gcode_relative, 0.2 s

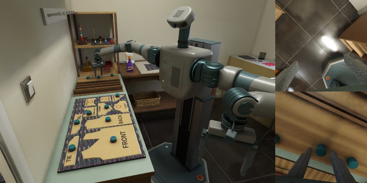R 269 -958 48, -3 -31 -95, 100 -8 0, 54. L 334 511 173, 0 0 -100, 57 -82 0, 128. Base. Camera 811 724 679, -47 -77 -44, -85 53 -1

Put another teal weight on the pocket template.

T1 G91 G1 X-0.8 Y-2.8 Z-8.8
